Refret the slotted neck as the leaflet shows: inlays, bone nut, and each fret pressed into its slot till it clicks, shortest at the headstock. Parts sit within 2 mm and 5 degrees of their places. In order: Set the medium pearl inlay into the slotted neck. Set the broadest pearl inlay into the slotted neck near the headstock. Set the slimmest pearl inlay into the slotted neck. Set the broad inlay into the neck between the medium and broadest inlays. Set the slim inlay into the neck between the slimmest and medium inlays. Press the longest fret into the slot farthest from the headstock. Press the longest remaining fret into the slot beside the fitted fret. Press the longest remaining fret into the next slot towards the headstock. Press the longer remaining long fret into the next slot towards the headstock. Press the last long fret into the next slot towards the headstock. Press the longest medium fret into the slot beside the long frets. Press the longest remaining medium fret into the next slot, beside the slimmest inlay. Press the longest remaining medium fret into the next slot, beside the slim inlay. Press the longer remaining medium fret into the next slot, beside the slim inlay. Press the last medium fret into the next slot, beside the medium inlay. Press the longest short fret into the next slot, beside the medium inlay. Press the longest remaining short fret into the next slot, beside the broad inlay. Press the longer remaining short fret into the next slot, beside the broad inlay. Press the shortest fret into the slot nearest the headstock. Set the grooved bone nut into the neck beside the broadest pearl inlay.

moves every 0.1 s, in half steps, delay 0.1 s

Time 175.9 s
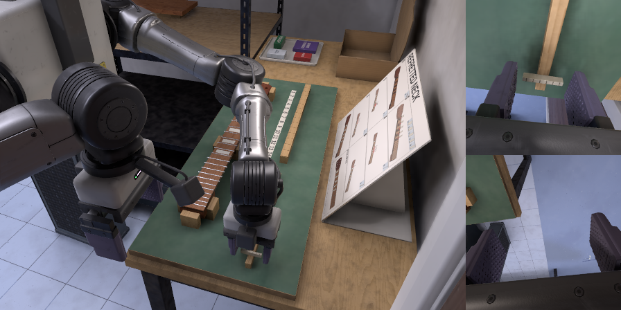C539 R464596331500600500472500404094e401558280 L506651361500600500595500470054e501601442

hold
L500500500500500500477
hold
hold
hold
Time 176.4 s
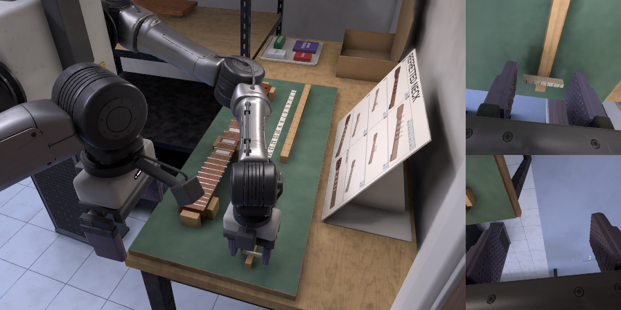C539 R464596331500600500472500404094e401558280 L506651361500600500595500470046e501601442

hold
hold
hold
hold
L500474504
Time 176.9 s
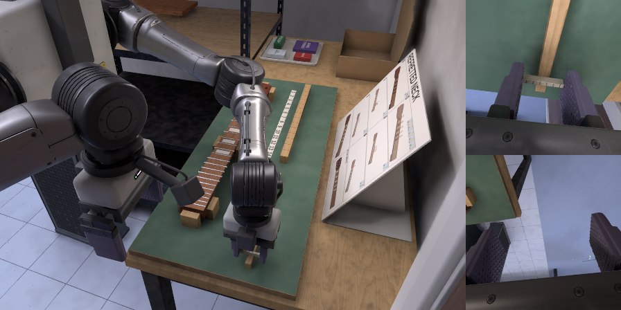C539 R464596331500600500472500404094e401558280 L506651361500600500595500470042e501601442

L500452516
L504446549e530472551
L504458584e540478582
L504476607
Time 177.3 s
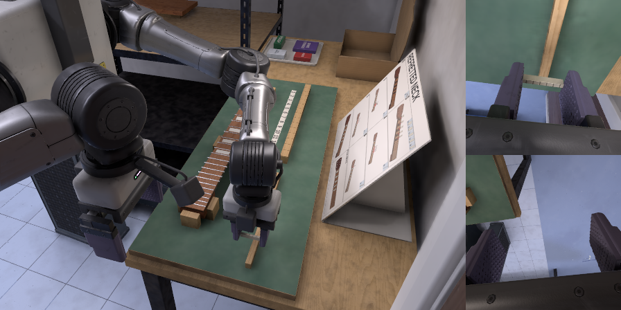C539 R464596331500600500472500404094e401558280 L506642370501600500595499470042e506596452

L502490613
L503500616
L503500616
L503502616
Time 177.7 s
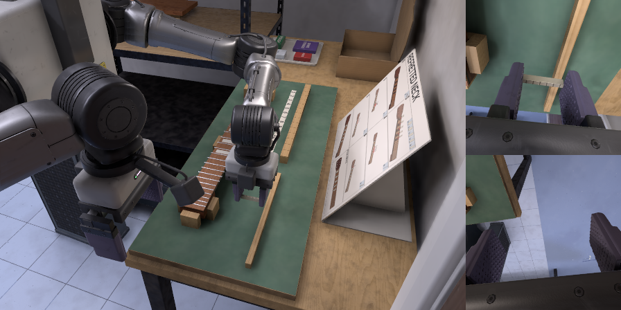C539 R464596331500600500472500404094e401558280 L507640394500600500595500470042e511597475

L503502616
L503502616e495494614
L503502616e488492614
L503500616e481490614
